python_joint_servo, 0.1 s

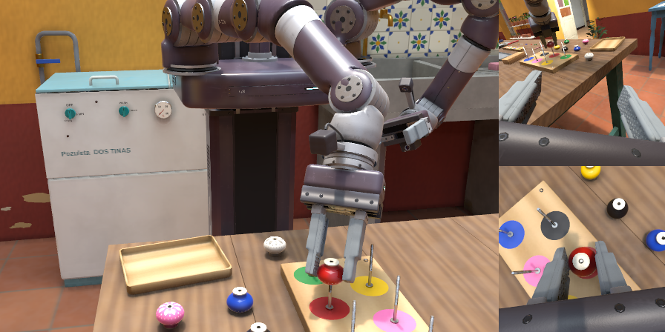R joints -14 85 -11 45 141 -44 75, 717 -111 895, 48 -34 -81, -59 -81 -1, 34. L joints 45 56 35 117 -94 -83 130, 330 160 924, 61 -79 -7, -75 -54 -39, 94. Torso joints 721. Camera 1242 -341 1221, -92 23 -33, 24 97 -1
right.servo_j([-0.251, 1.481, -0.199, 0.789, 2.458, -0.762, 1.313])
right.gripper.move(0.034)
left.servo_j([0.784, 0.974, 0.607, 2.034, -1.649, -1.444, 2.269])
left.gripper.move(0.094)
torso.move(0.721)

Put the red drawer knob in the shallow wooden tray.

right.servo_j([-0.251, 1.424, -0.199, 0.834, 2.469, -0.774, 1.300])
right.gripper.move(0.024)
